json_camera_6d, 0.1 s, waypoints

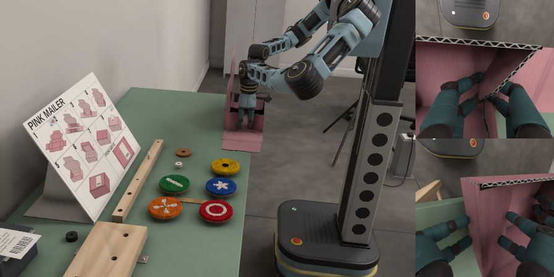R 163 -144 1763, -23 97 5, -12 2 -99, 54, tips 19 -28 113, 19 42 126, -19 28 112, -19 -28 112. L 142 -53 1614, -5 90 44, -7 43 -90, 0, tips 16 4 130, 19 -9 130, -19 -5 129, -19 8 131. Base. Camera 1432, 3 -90 -44
{"right": {"position": [0.163, -0.144, 1.763], "rotation": [0.967, 0.230, -0.114, -0.121, 0.018, -0.992], "gripper": 0.054, "thumb": [0.019, -0.028, 0.113], "index": [0.019, 0.042, 0.126], "middle": [-0.019, 0.028, 0.112], "ring": [-0.019, -0.028, 0.112]}, "left": {"position": [0.142, -0.053, 1.614], "rotation": [0.996, 0.080, -0.041, -0.072, 0.433, -0.899], "gripper": 0.000, "thumb": [0.016, 0.004, 0.130], "index": [0.019, -0.009, 0.130], "middle": [-0.019, -0.005, 0.129], "ring": [-0.019, 0.008, 0.131]}, "base": [0.000, 0.000, 0.000]}

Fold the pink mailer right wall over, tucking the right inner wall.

{"right": {"position": [0.162, -0.134, 1.772], "rotation": [0.967, 0.233, -0.099, -0.127, 0.111, -0.986], "gripper": 0.055, "thumb": [0.019, -0.031, 0.114], "index": [0.019, 0.041, 0.126], "middle": [-0.019, 0.029, 0.113], "ring": [-0.019, -0.024, 0.109]}, "left": {"position": [0.141, -0.052, 1.615], "rotation": [0.996, 0.084, -0.039, -0.071, 0.434, -0.898], "gripper": 0.000, "thumb": [0.019, -0.025, 0.108], "index": [0.019, 0.035, 0.093], "middle": [-0.019, 0.033, 0.095], "ring": [-0.019, -0.033, 0.094]}, "base": [0.000, -0.001, 0.000]}
